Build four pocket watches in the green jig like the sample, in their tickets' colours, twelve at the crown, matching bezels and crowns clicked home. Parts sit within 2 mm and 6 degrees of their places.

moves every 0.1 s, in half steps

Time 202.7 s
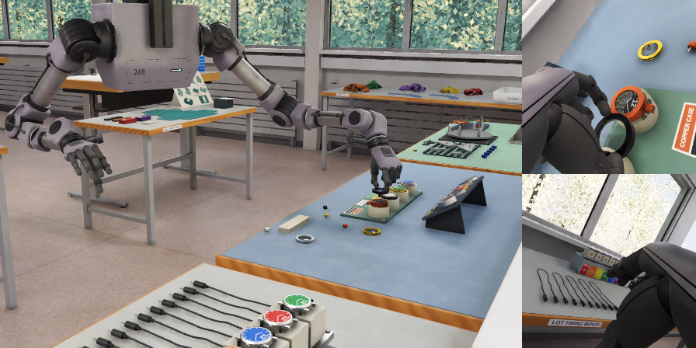C514 R403592601546578458533441426096t515488623i526605624m505606625r484606622l460602603e317574698 L597622690499600500467500594027t515482609i524424610m505455562r488457556l472460551e522570757

L556500546
L535500530
L519500516
hold
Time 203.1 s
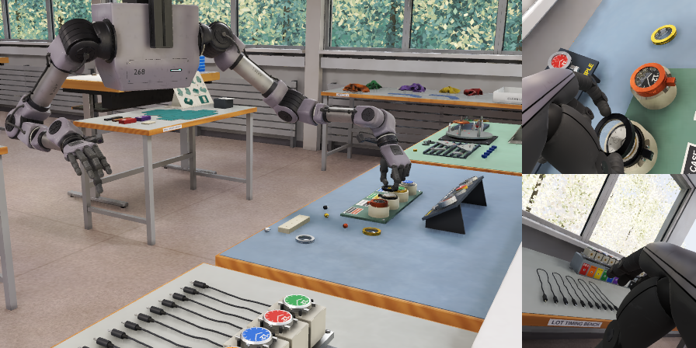C514 R403592601546578458533441426096t515488623i526605624m505606625r484606622l460602603e317574698 L604622696499600500467500594027t515482609i524424610m505455562r488457556l472460552e527566756

hold
hold
L500510500
L500518500
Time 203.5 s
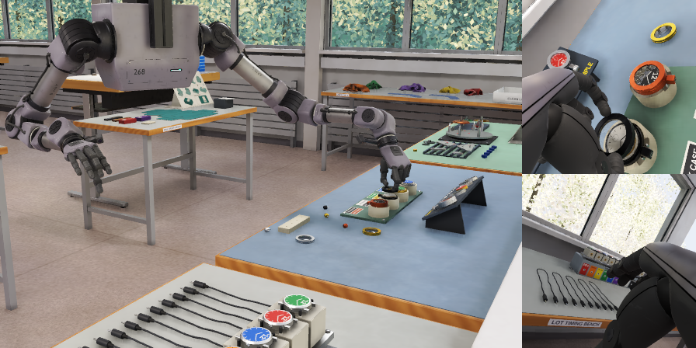C514 R403592601546578458533441426096t515488623i526605624m505606625r484606622l460602603e317574698 L604623696500600500467500594027t515482609i524424610m505455562r488457556l472460552e527566756

L500518500
L500514500
L500512500500500498500t502490498l500499499
L500510500
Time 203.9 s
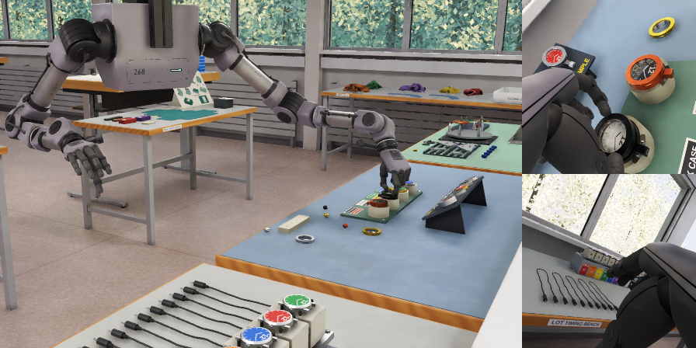C514 R403592601546578458533441426096t515488623i526605624m505606625r484606622l460602603e317574698 L604626696500600500467500594027t515482609i524424610m505455562r488457556l472460551e526567754

L500508500
L500504500
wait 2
L498504500t502487497i499512496m500500501l500501501
L496506502t502478493i498521491m500500502r500501501
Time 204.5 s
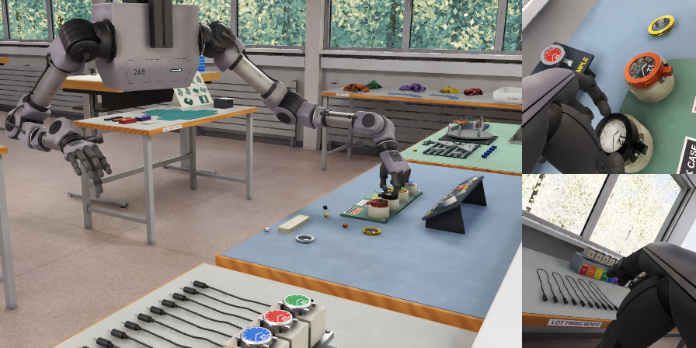C514 R403592601546578458533441426096t515488623i526605624m505606625r484606622l460602603e317574698 L604627696500600500467500594027t516482609i524424610m505455563r488457556l472460551e526567754

L494512501t504470489i498528486m500500501
L494518501t504469488i498528485
L492524503t504470488m500500499r500499499
L490532503t503470488i498528486
